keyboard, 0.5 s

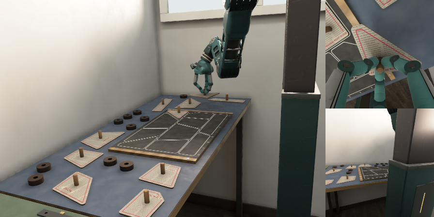R 197 348 1538, 1 100 1, 100 -1 8, 7, tips 0 -11 151, 10 6 151, -11 6 151. Base. Camera 1287, -2 27 96, 100 6 0

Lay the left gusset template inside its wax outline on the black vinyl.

> a88 f3 s84 q4 z11
